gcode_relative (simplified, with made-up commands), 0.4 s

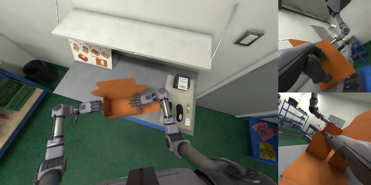R 393 -40 16, -14 50 -86, 1 86 50, 28, tips 55 104 74, 30 141 99, 5 153 102, -20 145 98, -45 123 83. L 392 259 86, 6 -73 -68, 0 69 -73, 51, tips 15 -13 124, 23 -78 125, 5 -80 125, -14 -81 122, -35 -81 110. Base. Head -8 69. Camera 216 -8 788, 36 -5 -93, -14 -99 0

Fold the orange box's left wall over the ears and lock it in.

T1 G91 G1 X0.0 Y0.0 Z0.0 A0.0 B0.0 C0.0 S30.0
T1 M100 (thumb) 0.9 -1.1 0.2
T1 M100 (little) 0.4 -1.8 3.5
T2 G91 G1 X-0.4 Y-37.4 Z1.4 A3.7 B0.2 C-0.3 S53.2
T2 M100 (index) 0.3 -3.5 -0.4
